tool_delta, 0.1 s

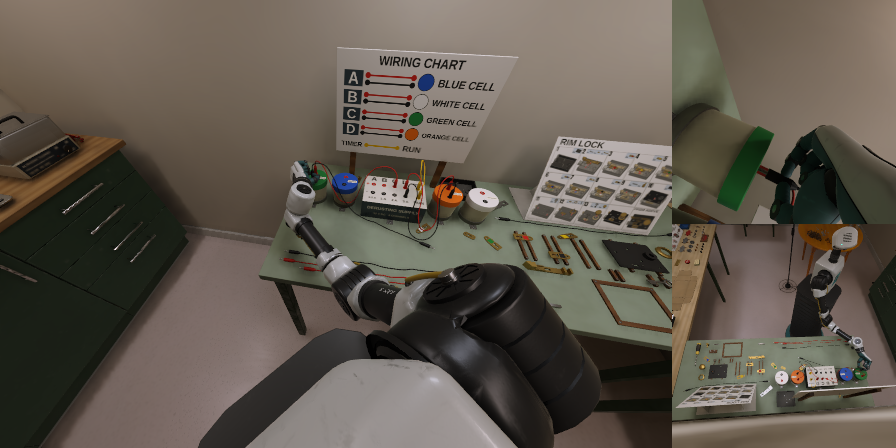R -81 519 679, 55 27 79, -82 0 57, 0, tips 18 35 106, 19 56 108, 7 45 63, -10 43 56, -22 42 51. Base. Head -38 50. Camera 658, 0 77 64, 100 0 0

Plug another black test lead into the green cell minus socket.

R518497503500500500501t502512494i503488492m500499500r500500500l500500500 B500500500
